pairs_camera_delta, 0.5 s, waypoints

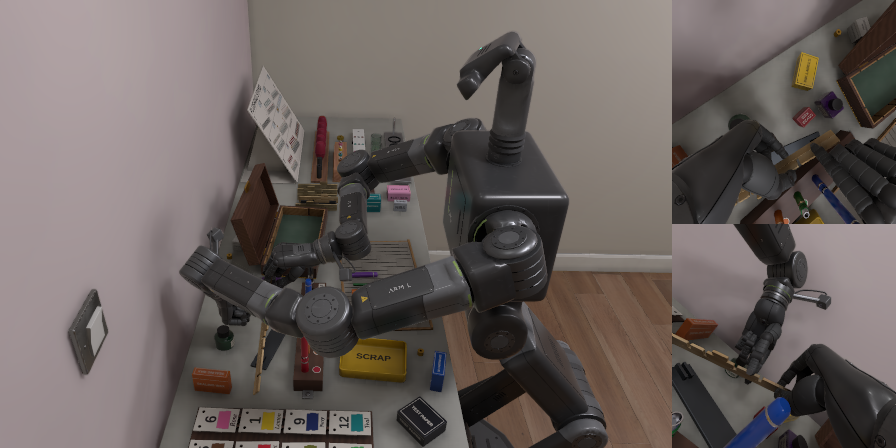R -152 144 1342, -55 70 46, -83 -37 -42, 0, tips 15 40 124, 16 54 125, 7 44 66, -9 40 58, -21 40 53. L -164 188 1310, 82 31 48, 58 -49 -65, 8, tips 16 -31 124, 15 -65 125, 6 -45 63, -10 -43 56, -22 -42 51. Base. Camera 980, 2 -83 -56

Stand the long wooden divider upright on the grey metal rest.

R: grip=+1 thumb thumb_x=+2 thumb_y=+15 thumb_z=-6 index index_x=+3 index_y=-15 index_z=-6 middle middle_x=+0 middle_y=+1 middle_z=-4 ring ring_x=-1 ring_y=+2 ring_z=-2 little little_x=+0 little_y=+1 little_z=-2 | L: position x=+0 y=+0 z=+0 grip=+4 thumb thumb_x=+0 thumb_y=+4 thumb_z=+0 index index_x=+0 index_y=-4 index_z=+0 middle middle_x=+0 middle_y=+0 middle_z=+0 ring ring_x=+0 ring_y=+0 ring_z=+0 little little_x=+0 little_y=+0 little_z=+0
